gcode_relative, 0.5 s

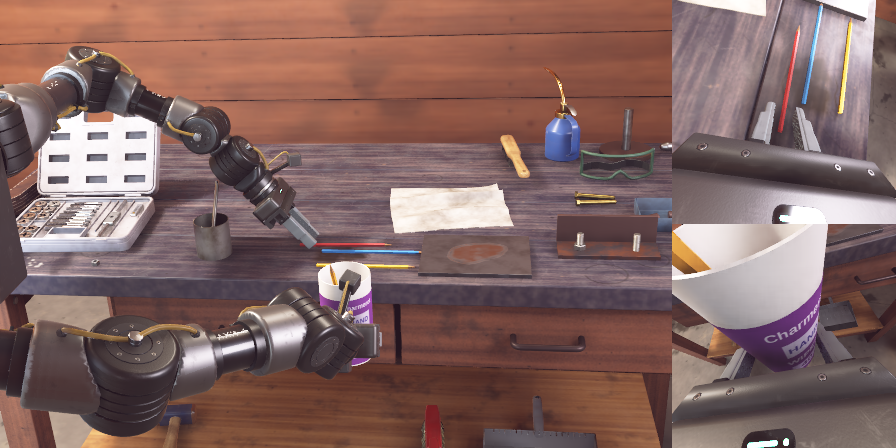R 587 249 865, -2 86 -50, 100 2 0, 76. L 453 657 840, 64 2 -77, 3 -100 0, 26. Camera 796 -956 1609, -16 90 -41, 99 15 -6

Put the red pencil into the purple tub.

T1 G91 G1 X0.0 Y0.0 Z0.0 A0.0 B0.0 C0.0 S69.8
T2 G91 G1 X1.0 Y0.1 Z-6.7
